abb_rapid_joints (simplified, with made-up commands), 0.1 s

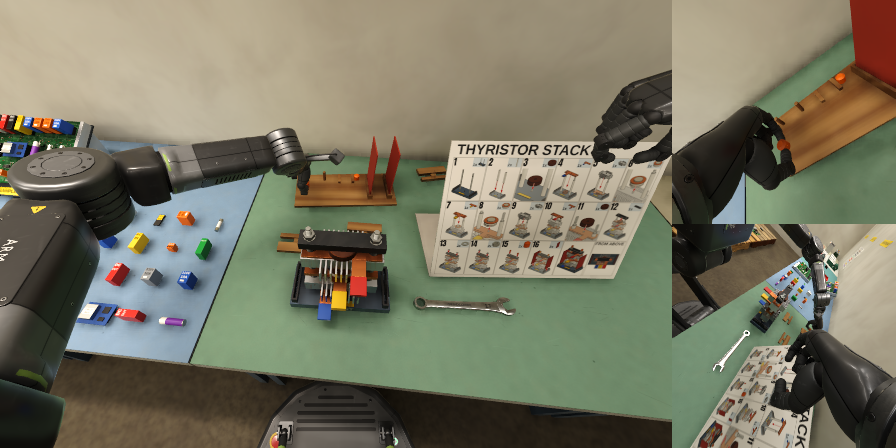R joints 140 70 -123 81 -41 96 104, 407 -404 316, 0 0 -100, 0 100 0, 17, tips 17 25 107, 17 69 108, 6 44 75, -10 40 66, -21 39 59. L joints 88 22 -101 75 53 -57 69, 633 82 50, 0 0 -100, -100 0 0, 4, tips 18 -33 106, 18 -60 108, 7 -45 63, -10 -43 56, -22 -42 51. Torso joints 260. Base. Head 0 48. Camera 105 -2 562, 62 0 -79, 0 -100 0
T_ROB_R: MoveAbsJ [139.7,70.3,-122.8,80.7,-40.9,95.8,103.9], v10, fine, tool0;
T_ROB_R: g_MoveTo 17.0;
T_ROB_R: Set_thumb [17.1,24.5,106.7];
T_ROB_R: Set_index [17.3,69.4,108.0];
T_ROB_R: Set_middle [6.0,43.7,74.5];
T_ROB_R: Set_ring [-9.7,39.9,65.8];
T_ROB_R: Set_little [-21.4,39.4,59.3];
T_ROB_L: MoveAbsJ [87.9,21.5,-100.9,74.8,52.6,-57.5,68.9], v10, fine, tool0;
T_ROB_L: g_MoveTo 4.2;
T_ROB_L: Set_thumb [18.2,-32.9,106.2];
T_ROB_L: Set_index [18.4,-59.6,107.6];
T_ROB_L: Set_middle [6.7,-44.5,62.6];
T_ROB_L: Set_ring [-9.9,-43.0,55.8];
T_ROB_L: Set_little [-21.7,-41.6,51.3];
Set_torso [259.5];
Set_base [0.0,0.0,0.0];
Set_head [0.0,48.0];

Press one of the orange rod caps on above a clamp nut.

T_ROB_R: MoveAbsJ [139.7,70.3,-122.8,80.8,-40.9,95.7,103.9], v10, fine, tool0;
T_ROB_R: g_MoveTo 17.1;
T_ROB_R: Set_thumb [17.6,23.7,106.4];
T_ROB_R: Set_index [17.3,69.3,108.1];
T_ROB_R: Set_middle [6.0,43.7,75.0];
T_ROB_R: Set_ring [-9.8,40.1,65.2];
T_ROB_R: Set_little [-21.2,39.5,59.4];
T_ROB_L: MoveAbsJ [91.5,22.7,-100.3,79.3,54.7,-61.1,69.6], v200, fine, tool0;
T_ROB_L: g_MoveTo 0.0;
T_ROB_L: Set_thumb [18.8,-41.7,102.0];
T_ROB_L: Set_index [20.0,-50.7,102.7];
T_ROB_L: Set_middle [6.7,-44.6,62.5];
T_ROB_L: Set_ring [-10.1,-43.3,55.6];
T_ROB_L: Set_little [-21.1,-40.8,52.1];
Set_base [0.1,0.0,0.0];
Set_head [0.1,48.0];
